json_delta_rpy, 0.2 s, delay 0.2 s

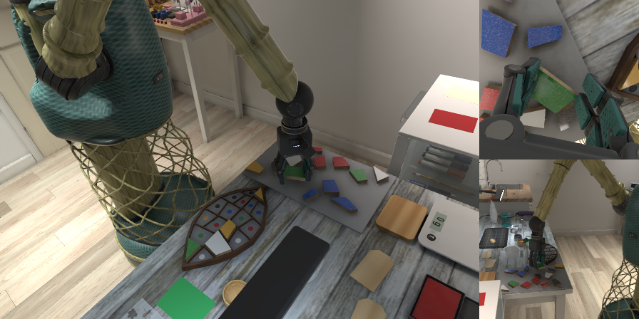R 721 -190 57, 1 0 -100, -90 -44 -1, 59. Camera 868 -811 668, -34 68 -65, 93 36 -10

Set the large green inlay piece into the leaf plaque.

{"arm": {"position": {"x": -15.6, "y": -18.9, "z": 1.5}, "rotation": {"roll": 0.0, "pitch": 0.4, "yaw": 14.0}, "grip": 0.48}}
